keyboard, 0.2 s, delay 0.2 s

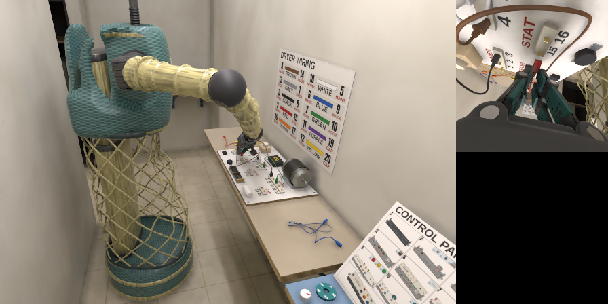R 93 666 1383, -18 71 68, -96 0 -27, 11. Base. Camera 1589, 2 45 90, 100 -3 0

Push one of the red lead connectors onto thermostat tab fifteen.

> f5 s1 x2
